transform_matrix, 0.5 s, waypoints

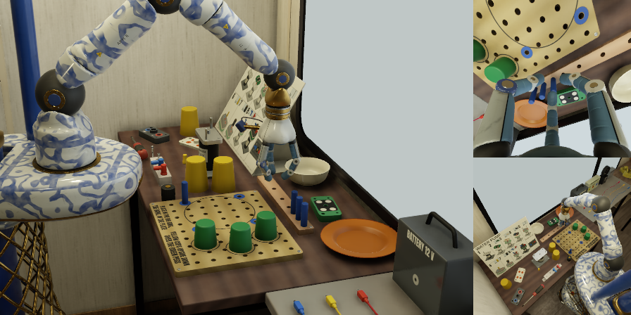R 560 61 122, -1 0 -100, 67 74 -1, 30, tips 0 -23 146, 19 12 147, -20 12 146. Base. Camera 520 -1471 799, -3 92 -38, 100 4 0
matrix: -0.741 0.671 -0.012 0.560 0.671 0.741 0.001 0.061 0.009 -0.007 -1.000 0.122; gripper: 0.030; thumb: 0.000 -0.023 0.146; index: 0.019 0.012 0.147; middle: -0.020 0.012 0.146
base: 0.000 0.000 0.000

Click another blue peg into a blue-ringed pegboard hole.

matrix: -0.765 0.644 -0.006 0.608 0.644 0.765 0.001 0.054 0.005 -0.003 -1.000 0.058; thumb: 0.000 -0.022 0.146; index: 0.020 0.012 0.146; middle: -0.019 0.012 0.146
base: 0.001 -0.001 0.000
